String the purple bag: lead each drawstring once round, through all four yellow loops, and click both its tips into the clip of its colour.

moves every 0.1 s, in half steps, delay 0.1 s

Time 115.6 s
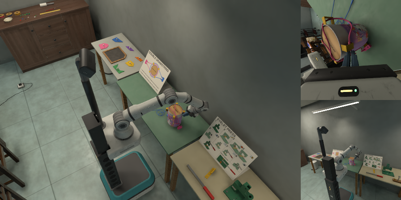C549 R568889545435574516572567482003e533792515

R498496472490498456500
R494488457487498446500
R496484450487500449500
R504472442489500460500
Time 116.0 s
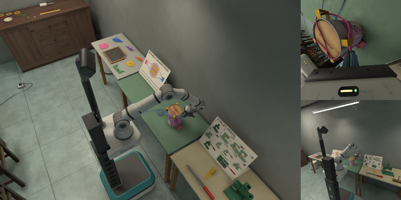C549 R568888540454588511586547479003e526777513

R512456435492498470500
R520438431494496481500
R525428427495496489500
R529422425497496493500
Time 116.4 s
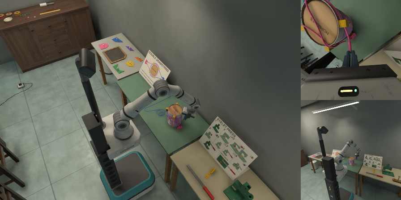C549 R570880528476597506594525478003e516762507

R527420424497496493500
R526420425497494493500
R528420426497494493500
R529420425497496493500
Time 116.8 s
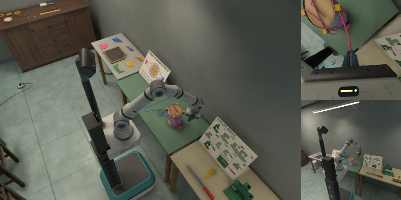C549 R576864512481598504596519481003e510755499

R527420424499496494500
R526420425499496494500
R528422426497496493500
R528422426497496493500
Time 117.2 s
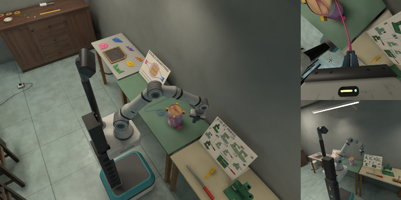C549 R582848497485599503598515484003e506751492

R528422426499494492500
R527420424499494492500
R527420424497496493500
R528422426499496494500
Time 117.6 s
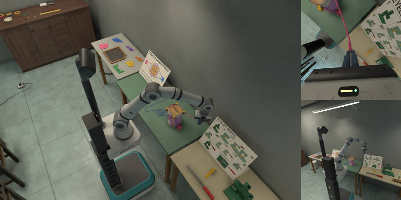C549 R587831482491600501599509487003e503749486

R529422428499496494500
R528422426499494492500
R526420425499494492500
R526422425500496493500
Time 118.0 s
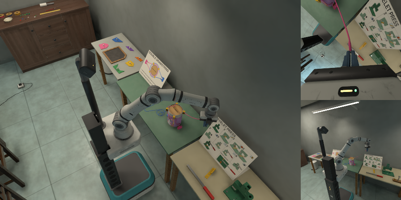C549 R593815467495600501599505490003e504750480

R525428430499496494500
R518454454
hold
hold
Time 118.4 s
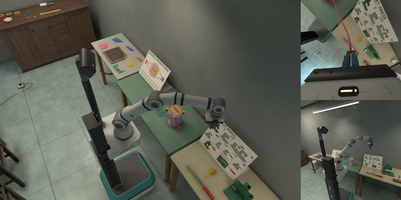C549 R598801453499600500600501494004e509755474

hold
R500500500
hold
hold
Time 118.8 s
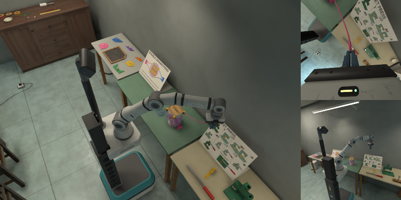C549 R598801453499600500600501493003e509755474

hold
hold
R495528535500520500500
R488556572501538498500
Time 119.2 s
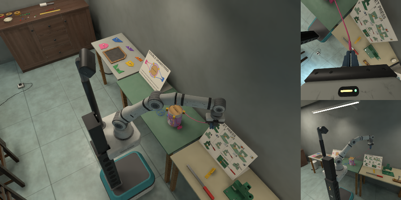C549 R598801453499600500600501493003e509755474

R483570593500548500500
R481566592500548500500
R482568588500550500500
R484568589501550498500
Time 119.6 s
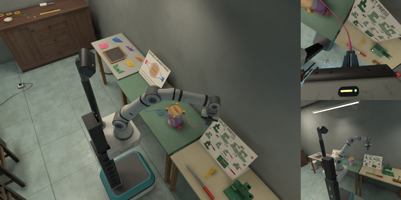C549 R595814469499600500593500464003e504749482

R482570591501548498500
R482570591501548498500
R484570589502548501500
R482568591502550501500
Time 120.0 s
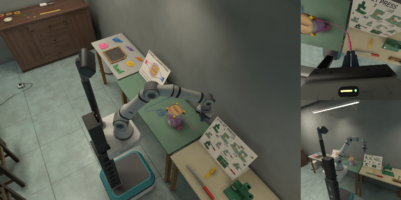C549 R592828488500600500575499434003e501747489

R482568591502550501500
R484568589501548498500
R482568588501548498500
R482570588501548498500
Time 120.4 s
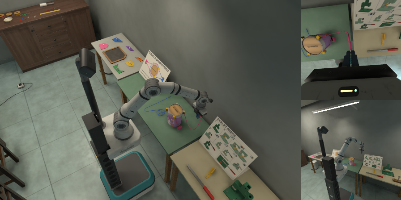C549 R588842506500600500548500412003e502748496

R484570589502548501500
R482568588502548501500
R477564584500548500500
R469558578501546498500
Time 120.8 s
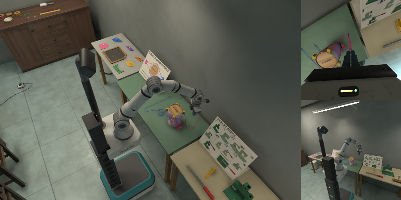C549 R584857524500600500516500401003e506752505

R458554573501542498500
R447552568503540500500
R439546562502538501500
R434540559502536501500
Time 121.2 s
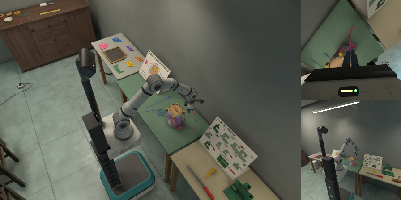C549 R576869539500600500485500401003e506754513

R430534554500534500500
R428530550500530500500
R425520547500524500500
R423512546502518501500
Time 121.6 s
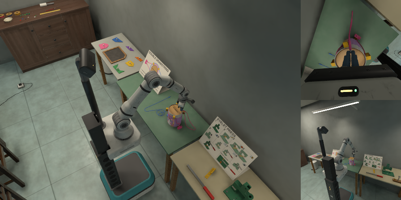C549 R562876551500600499462500408003e502753520

R422506545502516501500
R426508543502514501500
R445518532500510500500
R467528519500506500514
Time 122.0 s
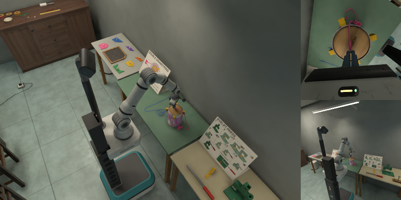C549 R546878560500600500451500413003e495750525

R487524508500502500511
hold
R498500499502500501500
hold
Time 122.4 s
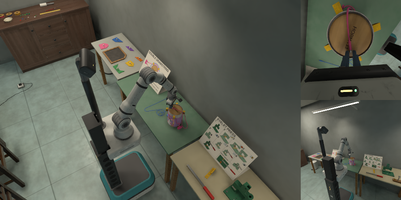C549 R542883562501600500449500414014e494751528

hold
hold
hold
hold
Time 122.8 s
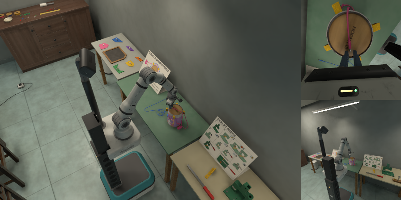C549 R542882562500600500448500414014e494751527

R504486498506500512500
R505474496514500525505
R510476493524500539500
R513488492530500548500
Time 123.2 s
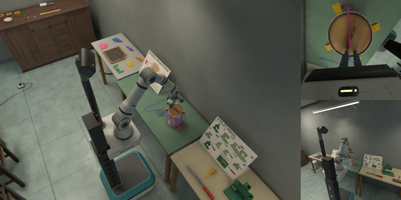C549 R542880562492600505448500414016e496751525

R515496493533500553500
R513496492533500553500
R511494491533500553500
R510496493531500549500
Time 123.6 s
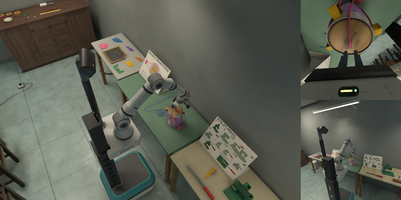C549 R545878560459588525448500414019e510760519

R508498496519500533500
R501500498508500513500
R497498500
R497500500500500500500
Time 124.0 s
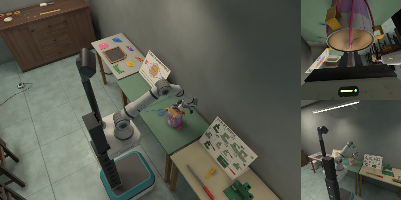C549 R547877559440571537448500414019e520770516

hold
R501502498500500500503
R511504491500504500500
R520508485499510502500
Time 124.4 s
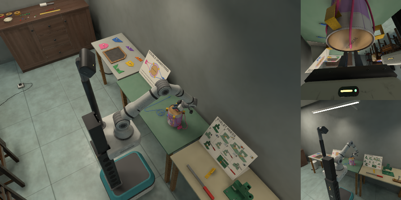C549 R547877559440571537448501414019e520770516

R520514485499510502496
R511518491
R504514498
R500506500498500499500
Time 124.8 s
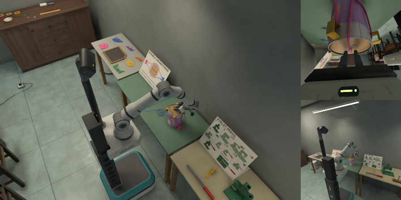C549 R550880557441570540444500417017e522772514

R500502500
hold
hold
R500500500500500500482
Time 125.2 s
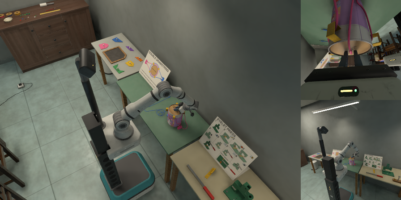C549 R550881557441571539444499417017e523773514

hold
hold
hold
hold
hold
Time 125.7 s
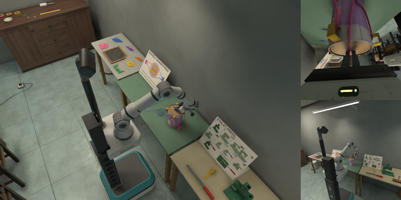C549 R551881557442571539444500417007e522773514

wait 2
R506474492492472484500
R514450483485444470500
R523446477483428458500
R531464473487424456500
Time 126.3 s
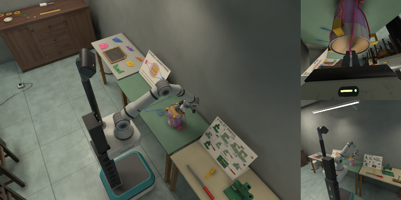C549 R552876555443578525460500409007e519769517

R539482469494422454500
R542492468500422456500
R543498467505422455500
R546500466511422456500
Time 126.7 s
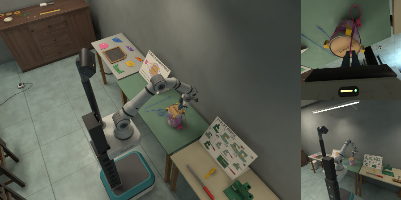C549 R559872549465594496512500401007e511762520

R546500466517422458500
R543500467523424460500
R542500468529426466500
R539502469531430470500
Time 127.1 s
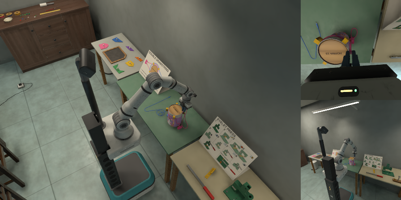C549 R568872543497600498563500422007e504754516

R537506472532434476500
R533510474531438480500
R527520480532440486500
R522532483534440490500
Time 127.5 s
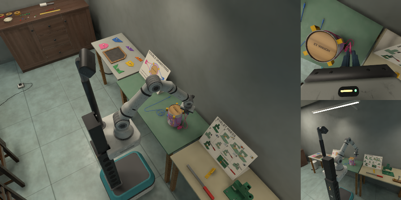C549 R576873537509597522591500459007e505752507

R513552489539442493500
R502580497542442496500
R492604504543444498500
R487610508540448502500
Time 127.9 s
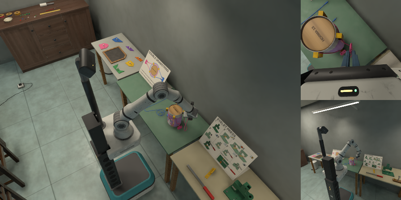C549 R578883535499587549600501499007e518763499

R480604508534456504500
R465590507524470505500
R454576506514482505500
R449562506
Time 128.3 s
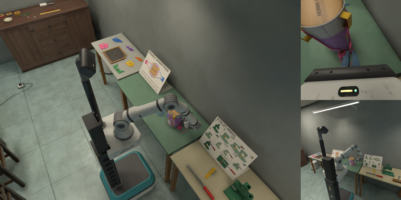C549 R574905537479573565595501530007e533785495

R456546503
R474524502
hold
hold
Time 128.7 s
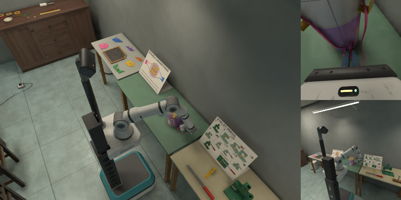C549 R566915537476571566594501533007e536791495

hold
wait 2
R502500501
R502504504
R501508506
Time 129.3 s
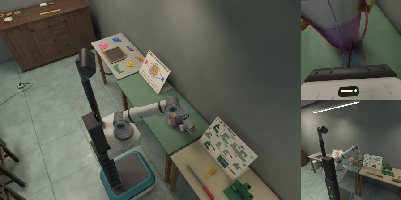C549 R566915537476571566594501533007e536791495

R501512506
R500512503
R500512500
R498512499
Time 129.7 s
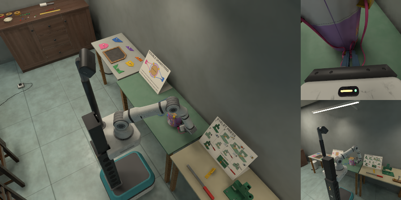C549 R566917538476571566594501533007e536793496

R498512499
R500512500
R500512500
R500514500
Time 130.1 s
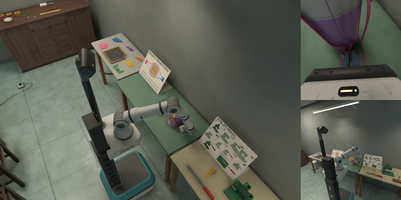C549 R566919538476571566594501533007e537795496

R500516500
R500518500498500499500
hold
R500500500
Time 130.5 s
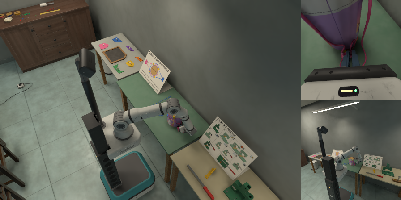C549 R566921538476570567594500533007e538797496

hold
hold
R500500500500500500500
hold
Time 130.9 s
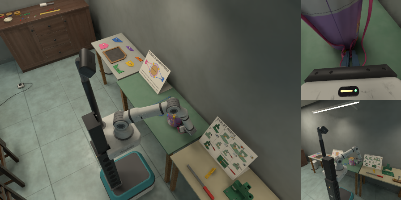C549 R566920538476571566594501533007e538796496

hold
hold
R500498500
hold
hold
R500498500500500500515
R500498500500500500506
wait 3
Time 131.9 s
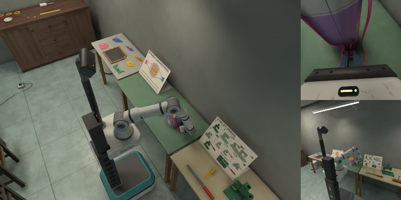C549 R566920538476571566594501533013e537796496

hold
R503490492
R507472476
R510450465501500498517
R509432470500498497500
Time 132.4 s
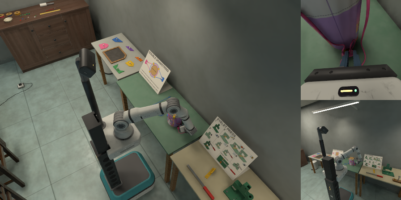C549 R567918536476571566594501533013e537794495

R503414485498496499500
R500394500497494500500
R498382506497492500500
R496378509497492500500
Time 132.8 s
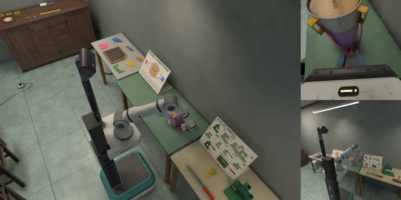C549 R568901533476572565594500535030e531781492

R496378509497492500500
R497378510497492498500
R496378512497492498500
R495378511498492499500
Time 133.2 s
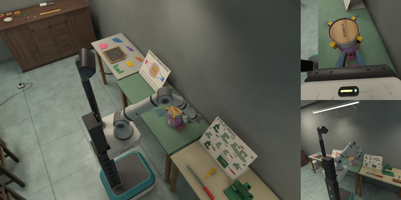C549 R568876534473574562592500540030e520765494

R496378512497490500500
R496380517496486499500
R491386533491476496500
R485396548487464491500
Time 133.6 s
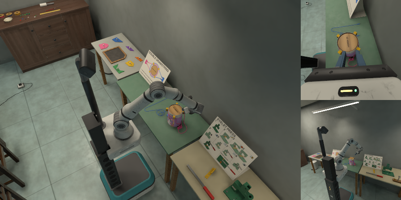C549 R567851537469576558588500547030e509753496

R482416563484454488500
R480442569483448486500
R481464572484444484500
R481478572486444482500
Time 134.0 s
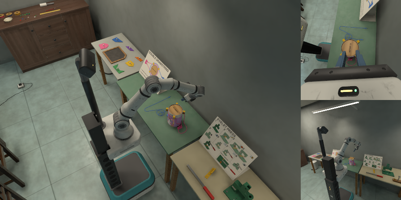C549 R563833548461584538571500571030e502749505

R479488578486442478500
R475496588488434472500
R473504596490428469500
R472514602494424467500
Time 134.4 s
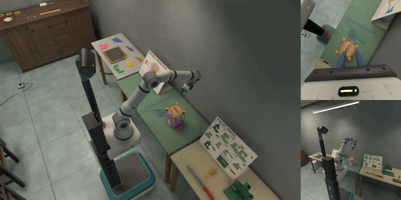C549 R559830564464593513535500594030e499750517

R474532602499424467500
R475554595503428468500
R479580578504440473500
R485600556504458481500
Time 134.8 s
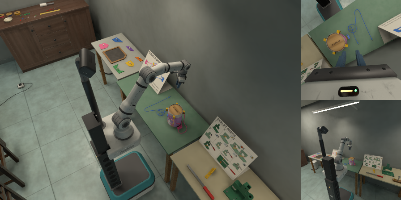C549 R553837585484599497482500598030e493752530

R492614536504474488500
R497618522505484493500
R499620512503490495500
R499622509502494497500
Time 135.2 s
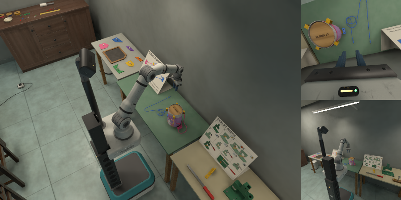C549 R551859594495600497459501591030e494757538

R497622508502494497500
R496622509502492497500
R497620508502492497500
R497620508502494497500
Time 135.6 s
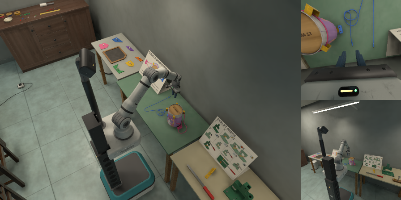C549 R551884596497600498455501589030e500768545

R499618509502494497500
R499616509502494497500
R497608508502494497500
R499596504
